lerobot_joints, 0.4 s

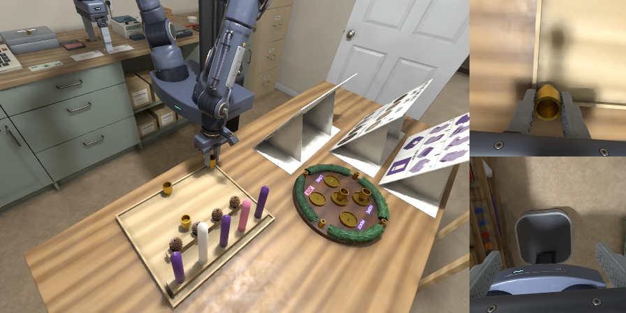R joints -39 16 -3 93 -15 83 40, 373 -58 336, 0 0 -100, 0 -100 0, 110. L joints 37 16 -3 130 -37 25 80, 269 382 54, 0 0 -100, 100 -6 0, 28. Torso joints 583. Base. Camera 667 812 643, -55 -46 -69, -70 71 9
{"right_j1.pos": -39.1, "right_j2.pos": 16.3, "right_j3.pos": -3.0, "right_j4.pos": 93.5, "right_j5.pos": -15.4, "right_j6.pos": 82.7, "right_j7.pos": 39.8, "right_grip.pos": 100, "left_j1.pos": 36.5, "left_j2.pos": 16.2, "left_j3.pos": -2.7, "left_j4.pos": 130.3, "left_j5.pos": -36.8, "left_j6.pos": 24.9, "left_j7.pos": 80.2, "left_grip.pos": 25, "t1.pos": 583.4, "forward.pos": 0.0, "left.pos": 0.0, "turn_left.pos": 0.0}

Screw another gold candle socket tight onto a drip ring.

{"right_j1.pos": -39.0, "right_j2.pos": 16.3, "right_j3.pos": -3.0, "right_j4.pos": 93.4, "right_j5.pos": -15.4, "right_j6.pos": 82.7, "right_j7.pos": 39.8, "right_grip.pos": 100, "left_j1.pos": 45.2, "left_j2.pos": 9.9, "left_j3.pos": -7.9, "left_j4.pos": 124.1, "left_j5.pos": -20.6, "left_j6.pos": 31.4, "left_j7.pos": 84.5, "left_grip.pos": 0, "t1.pos": 583.4, "forward.pos": -0.1, "left.pos": 0.0, "turn_left.pos": 0.0}
